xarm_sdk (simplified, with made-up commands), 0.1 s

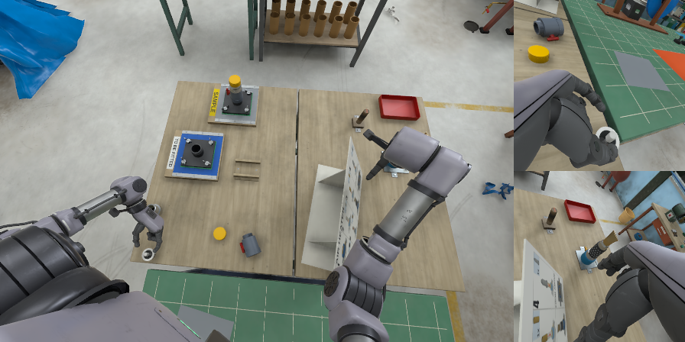R 621 -128 317, -13 -4 -99, 94 -33 -11, 96, tips 15 -12 123, 26 105 124, 5 106 125, -16 106 122, -40 102 103. L 20 377 79, -78 -20 -59, -38 90 21, 31, tips 15 -15 124, 23 -78 126, 5 -43 75, -11 -40 66, -27 -37 60. Base. Camera 206 32 924, 30 21 -93, 57 -82 0
right.set_servo_cartesian([621.0, -128.2, 317.0, -173.7, 4.3, 71.4])
right.set_gripper_position(850)
right.move_thumb(15.0, -12.1, 123.1)
right.move_index(25.9, 105.4, 124.4)
right.move_middle(5.0, 106.3, 125.3)
right.move_ring(-16.1, 106.2, 121.7)
right.move_little(-39.7, 102.0, 103.2)
left.set_servo_cartesian([20.0, 376.8, 79.4, 160.4, -51.3, -141.3])
left.set_gripper_position(277)
left.move_thumb(15.1, -14.5, 124.3)
left.move_index(23.3, -78.1, 125.5)
left.move_middle(5.0, -43.5, 74.7)
left.move_ring(-11.3, -40.1, 66.5)
left.move_little(-27.0, -37.4, 60.0)
base.move(0.0, 0.0, 0.0)

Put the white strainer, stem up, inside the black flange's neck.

right.set_servo_cartesian([621.0, -128.1, 317.0, -173.7, 4.3, 71.4])
right.move_thumb(15.0, -12.0, 123.1)
right.move_ring(-16.1, 106.2, 121.8)
left.set_servo_cartesian([8.0, 376.6, 79.5, 163.8, -52.8, -145.3])
left.set_gripper_position(272)
left.move_thumb(15.0, -14.5, 124.4)
left.move_index(23.2, -77.9, 125.1)
left.move_middle(5.0, -44.0, 74.2)
left.move_ring(-11.3, -40.1, 66.6)
left.move_little(-27.0, -37.6, 59.4)
